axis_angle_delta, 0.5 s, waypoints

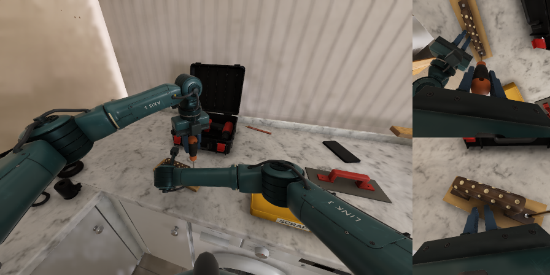R 539 136 34, 67 9 -74, 12 -99 -2, 14. L 524 49 196, -1 0 -100, 47 -88 -1, 32. Base. Head 0 35. Camera 116 0 528, 82 0 -58, 0 -100 0

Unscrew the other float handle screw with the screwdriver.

right position: 0.0 -0.1 -0.7; rotation: 0.06 0.99 -0.10 0.8; gripper: 1.4
left position: 0.1 0.3 0.0; rotation: 0.00 0.00 -1.00 68.3; gripper: 0.0
base: 0.0 0.0 0.0
head: 0.1 -0.1
